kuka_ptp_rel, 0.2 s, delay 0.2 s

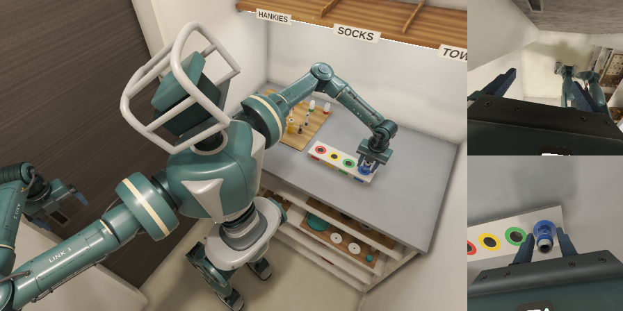R joints 119 87 80 95 -90 -71 -99, -238 -546 62, 1 0 -100, -99 -11 -1, 44. L joints 24 104 -14 123 -74 92 -151, 311 402 251, 0 0 -100, 0 -100 0, 110. Torso joints 396. Base. Camera -375 241 943, 51 -40 -76, -69 -72 -9

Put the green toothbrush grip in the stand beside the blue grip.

R: PTP_REL {A1 -1.08, A2 -0.83, A3 -1.20, A4 0.83, A5 -0.30, A6 -2.27, A7 -0.01}
R: GRIP(45.5)
